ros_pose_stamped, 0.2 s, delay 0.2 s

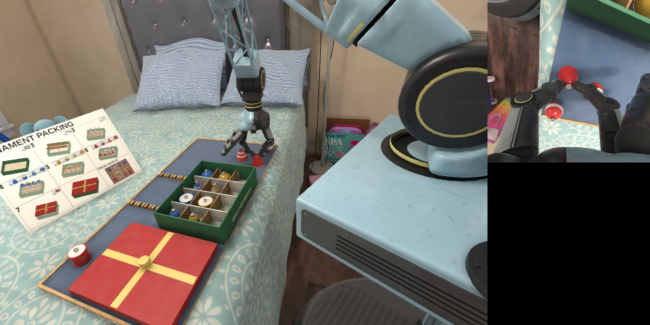R 622 -140 69, 2 1 -100, 79 62 2, 16, tips 0 -21 177, 30 124 157, 0 18 179, -30 124 157. Base. Camera 9 462 570, 64 -55 -54, -70 -70 -12
pose: {position: {x: 0.6216, y: -0.1403, z: 0.0688}, orientation: {x: 0.438, y: 0.899, z: 0.011, w: 0.006}}
gripper: {position: 0.0155}
thumb: {thumb_x: 0.0000, thumb_y: -0.0206, thumb_z: 0.1767}
index: {index_x: 0.0303, index_y: 0.1244, index_z: 0.1573}
middle: {middle_x: 0.0000, middle_y: 0.0182, middle_z: 0.1789}
ring: {ring_x: -0.0303, ring_y: 0.1243, ring_z: 0.1570}
base: {forward: 0.0000, left: 0.0000, turn_left: 0.000}

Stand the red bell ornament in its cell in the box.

pose: {position: {x: 0.6216, y: -0.1401, z: 0.0687}, orientation: {x: 0.438, y: 0.899, z: 0.011, w: 0.005}}
gripper: {position: 0.0000}
thumb: {thumb_x: 0.0000, thumb_y: -0.0137, thumb_z: 0.1742}
index: {index_x: 0.0303, index_y: 0.1153, index_z: 0.1644}
middle: {middle_x: 0.0000, middle_y: 0.0091, middle_z: 0.1750}
ring: {ring_x: -0.0303, ring_y: 0.1154, ring_z: 0.1644}
